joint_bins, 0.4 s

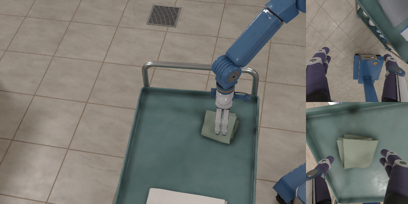R joints 141 9 88 -10 -52 -45, 587 -286 877, 0 -2 -100, 70 72 -1, 114, tips 0 -66 145, 12 65 147, -12 65 147. L joints 124 0 66 0 -57 90, 658 225 826, 0 0 -100, 0 -100 0, 126, tips 0 75 145, 12 -74 147, -12 -74 147. Torso joints 599. Camera 1274 558 2261, -29 -57 -77, -85 52 -7

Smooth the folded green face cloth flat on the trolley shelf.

127 123 132 132 132 141 230 128 128 128 128 128 128 128 128 128 128 128 128 128 128 128 255 128 128 128 128 128 128 128 128 128 128
